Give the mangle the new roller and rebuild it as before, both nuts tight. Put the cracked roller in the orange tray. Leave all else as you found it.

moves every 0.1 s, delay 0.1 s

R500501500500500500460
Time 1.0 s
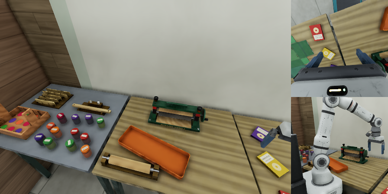C540 R628625312500600500412500547110e564525259

R496501506500504500460
R490501515500510500460
R482502527500520500460
R475502537500530500460
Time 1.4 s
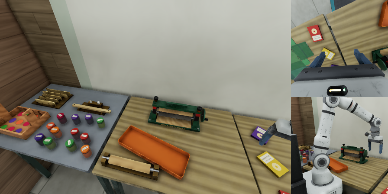C540 R625625316500600500416500555091e564526260

R470502544500539500460
R468502547500545500468
R469502547500549500500
R469502546501552500500
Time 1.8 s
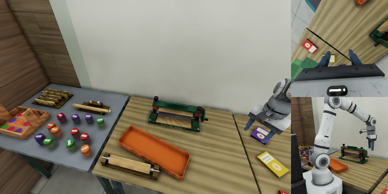C540 R613626335501600500459501591055e563527267

R469502546501553500500
R469502545500554500500
R470502545500554500500
R470502546501554500500
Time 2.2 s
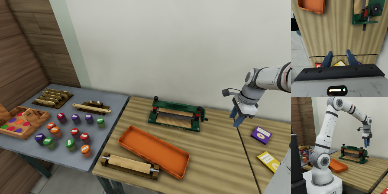C540 R601626354500600499532501595046e562530277

R469502546501553500500
R469503546501552500500
R469505546501549500500
R469507546501545500500
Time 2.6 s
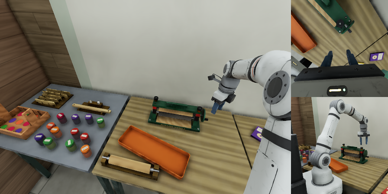C540 R589627373500600499588500548046e561536290

R473511540500537500500
R479516531500528500500
R488517518501517500500
R495514507501507500500
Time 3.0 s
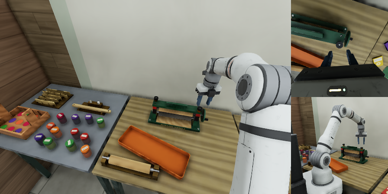C540 R580631388500600499600500502046e558544302

R499508500
hold
hold
hold
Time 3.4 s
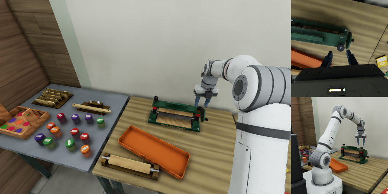C540 R579634389500600500600500499046e558545304

hold
hold
R500501500
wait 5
R500502500
hold
hold
hold
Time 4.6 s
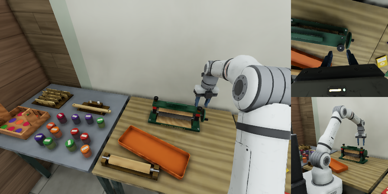C540 R579634389500600500600500499046e558545304

R503510503500501500500
R505519506
R504525505
R501523502
R499515499
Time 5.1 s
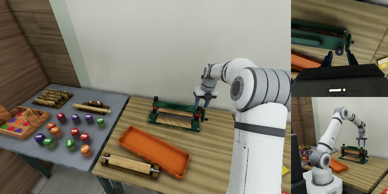C540 R580640391500600500600500498046e559548307

hold
R500501500
hold
R500501500500500500473
R500501500
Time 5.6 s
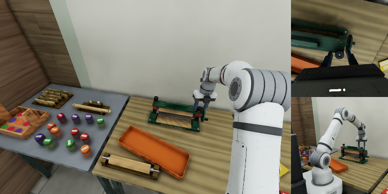C540 R580644391500600500600500498046e559549309

hold
hold
hold
hold
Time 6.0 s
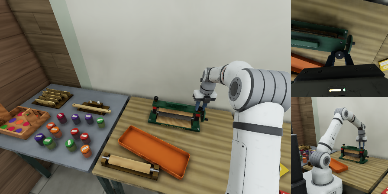C540 R580644391500600500600500498028e559549309

R500501499500496500500
R500501500500475500500
R500501500500452501500
R500501500500439501500
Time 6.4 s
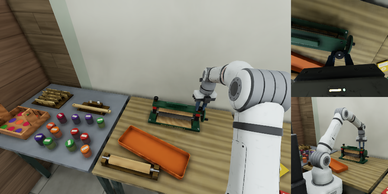C540 R580644391500600500599500511028e559549309

R501500500500437501500
R501500500500437501500
R501500500500437501500
R501500500500437501500
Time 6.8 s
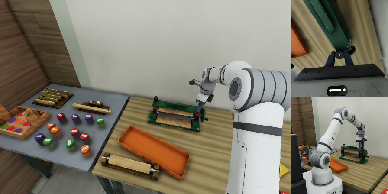C540 R580644391500600500555500583028e560549308

R501500500500437501500
R501500500500436501500
R501500500500436501500
R501500501500437501500
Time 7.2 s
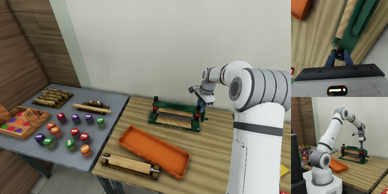C540 R580644391500600501469500595028e559549308

R501500501500437501500
R501500501500437500500
R501500501500437500500
R501500501500437500500
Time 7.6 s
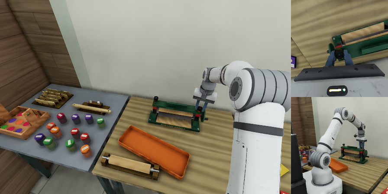C540 R580644391500600500407500536028e560549308

R500500501500436500500
R500500501500436500500
R500500501500437500500
R500500501500437501500
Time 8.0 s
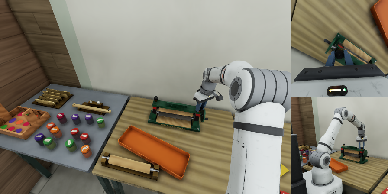C540 R580644391500600500414500449028e559549308

R500500501500437501500
R500500501500436501500
R500500501500436501500
R500500501500437501500
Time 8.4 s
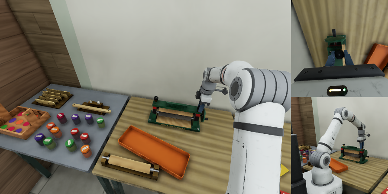C540 R581644391500600500486500401028e560549308

R500500500500437501500
R500500500500437500500
R500500500500441500500
R500500500500461500500
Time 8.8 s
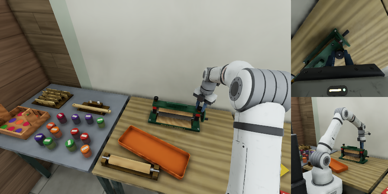C540 R581644391500600500568500427028e560549308

hold
hold
hold
R500500500500500500512
hold
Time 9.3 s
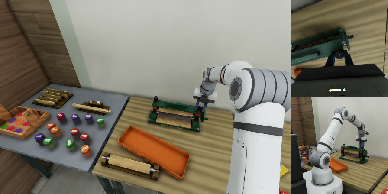C540 R581644391500600500589500454028e559549308

hold
hold
hold
hold
R500502499500513500500
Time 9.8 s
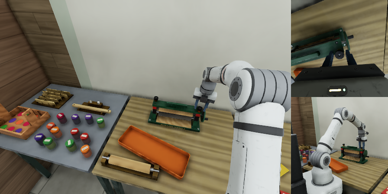C540 R581643391500600500589500454040e559549308

R500501499500537500500
R500501500500556500500
R500500500500562500500
R500501500499563500500
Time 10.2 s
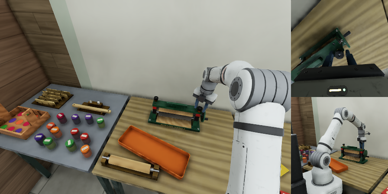C540 R581643391500600500561500421040e559549308

R500501500499564500500
R500501500500564500500
R500501500500563500500
R500500499500563500500
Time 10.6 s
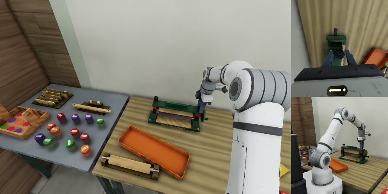C540 R581644391500600500476500403040e560549308

R500501500500563500500
R500501500500563500500
R500500500499563500500
R500500500499564500500
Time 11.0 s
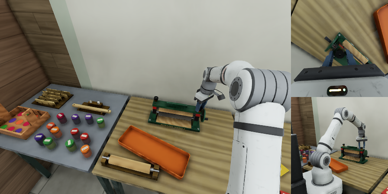C540 R581643391500600501409500458040e560549308

R500501500500564500500
R499501499500563499500
R500500499500563500500
R500500500500563500500
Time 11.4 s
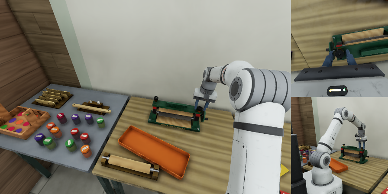C540 R581643391500600500410500545040e560549308

R500501500500564500500
R499501500499564500500
R499501500500563500500
R500501500500563500500
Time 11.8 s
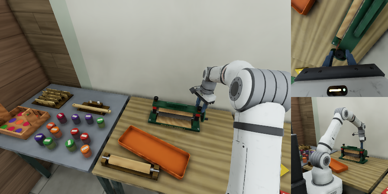C540 R580643391500600500479500598040e560549308

R500501499500563500500
R500500500500563500500
R500500500500563500500
R500500500500564500500
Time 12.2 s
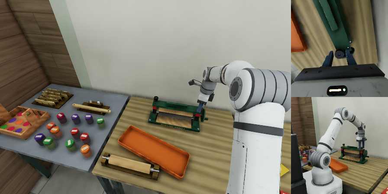C540 R580643391499600500563500578040e560549308

R500501499499564500500
R500501500499550499500
R500501500500526499500
R500501500
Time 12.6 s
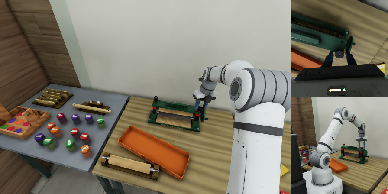C540 R580643391499600500600501505040e560549308

hold
hold
R500501500500500500479
hold
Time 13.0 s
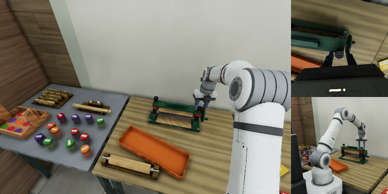C540 R581643391500600500600500498040e559549308

hold
hold
hold
hold
R500501500500486500500
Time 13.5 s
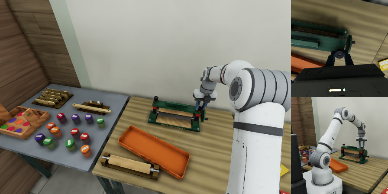C540 R580643391500600500600500498028e559549308

R500501500500463500500
R500501500500444501500
R501501500500438501500
R501501500500437501500
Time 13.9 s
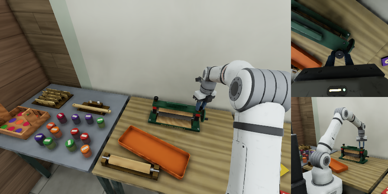C540 R580643391500600500591500541028e559549308

R501501500500437501500
R501501500500436501500
R501501500500436501500
R501501500500437500500
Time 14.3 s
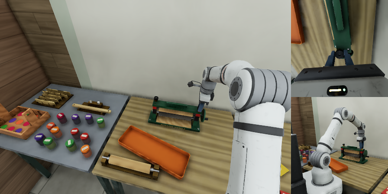C540 R580643391500600500525500597028e559549308

R501501501500437500500
R501501501500437500500
R501501501500437500500
R501501501500437500500
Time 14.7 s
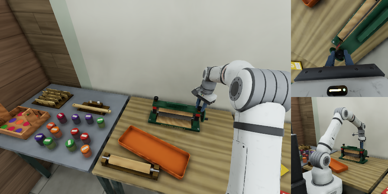C540 R580643391500600500440500580028e560549308

R501501501500436500500
R501501502500436500500
R501501502500437501500
R500501502500437501500
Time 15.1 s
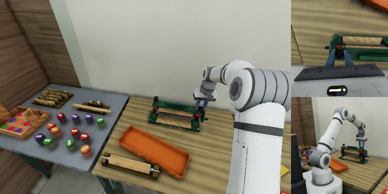C540 R580643391500600500400500503028e559549308

R500501502501436501500
R500501502501436501500
R500501501500437501500
R500501501500437501500
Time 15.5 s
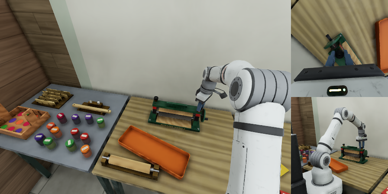C540 R581643391500600500436500423028e559549308

R499501501500437501500
R499501501500437501500
R499501501500436501500
R499501500500436501500
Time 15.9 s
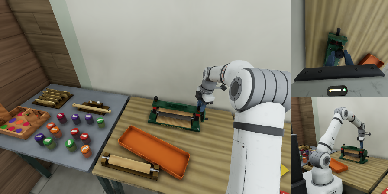C540 R581643391500600500519500402028e559549308

R499501500500437501500
R500501500500450501500
R500501500500474501500
hold
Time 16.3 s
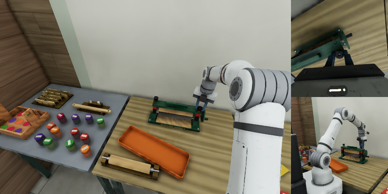C540 R581643391500600500586500449028e559549308

hold
R500501500500500500511
hold
hold
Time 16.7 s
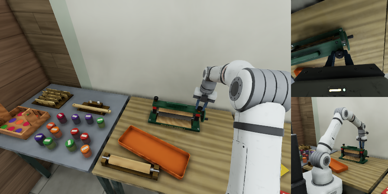C540 R581643391500600500589500454031e559549308

hold
R500501499500504500500
R500501500500525500500
R500501500500548500500
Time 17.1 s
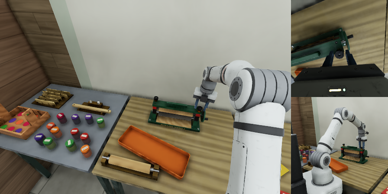C540 R581643391500600500587500450039e559549308

R500501500500560500500
R500501499500563500500
R500500500500563500500
R500500500499563500500
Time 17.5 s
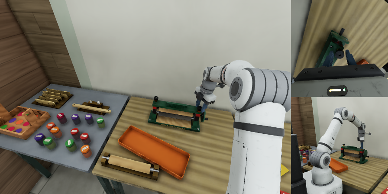C540 R581643391500600500521500402039e559549308

R500501500499563500500
R500502500500564500500
R500501500500564500500
R500500499500563500500
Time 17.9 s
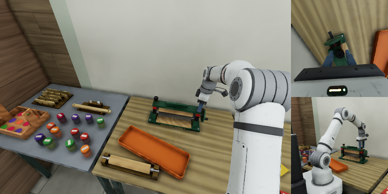C540 R581643391499600500436500423039e560549308

R500501500499563499500
R500501500499563499500
R499501500500563500500
R500501500500563500500
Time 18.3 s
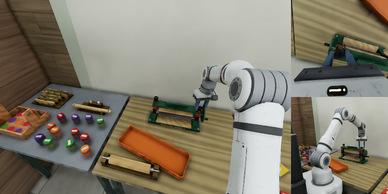C540 R581643391500600499400500501039e560549308

R500501499500564500500
R500501500500564500500
R500500500500563500500
R500500500500563500500
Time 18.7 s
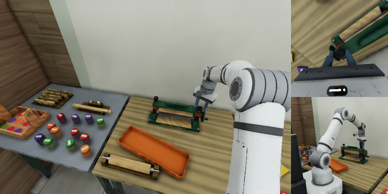C540 R581643391499600500439500579039e560549308

R500501500500563499500
R500502500499563499500
R499501499500564500500
R500501500500564500500
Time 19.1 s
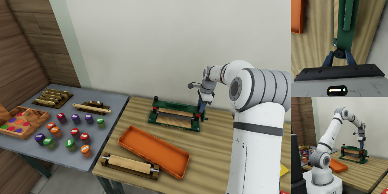C540 R581643391500600500523500597039e560549308

R500500500500563500500
R500501500500563500500
R500501500500563500500
R500501499500559500500
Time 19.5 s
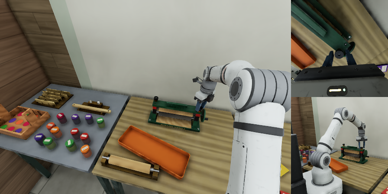C540 R580643391499600500591500542039e560549308

R500501499500539500500
R500501500
hold
hold
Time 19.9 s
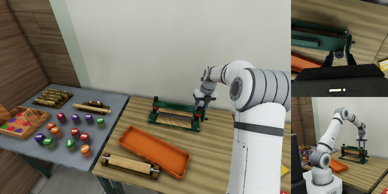C540 R581643391499600500600501498039e560549308

R500501500500500500479
hold
hold
hold
hold
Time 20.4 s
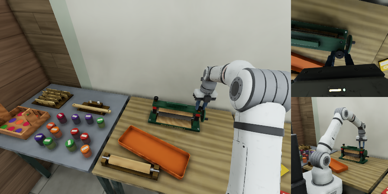C540 R580643391499600500600501498029e560549308

hold
R500501499500496499500
R500501499500475499500
R500501499500452500500
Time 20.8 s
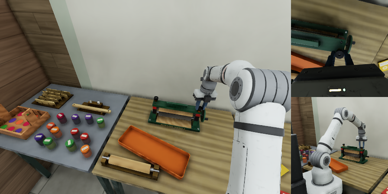C540 R580643391499600500600501503028e560549308

R501501499500439500500
R501501499500437500500
R501501500500437500500
R501501500501436500500
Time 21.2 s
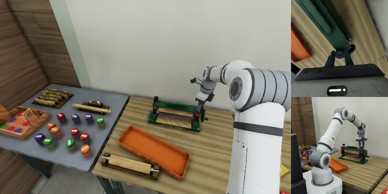C540 R580642391499600500565501576028e560549308

R502501500501436500500
R502501500501436500500
R502501501501437500500
R502501501500437500500
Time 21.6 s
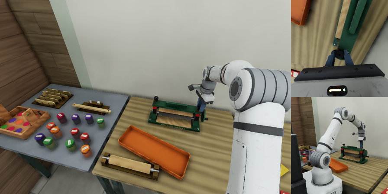C540 R580642391500600500480500598028e560549308

R502501501500436501500
R501501501501436501500
R501501502501436501500
R501501502501437500500
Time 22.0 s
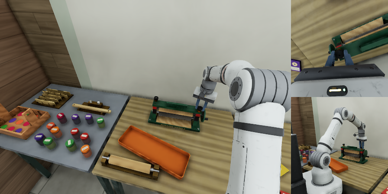C540 R580642391500600499411500546028e560549308

R501501502501437501500
R501501502501436501500
R500501502501436501500
R500501502500436501500
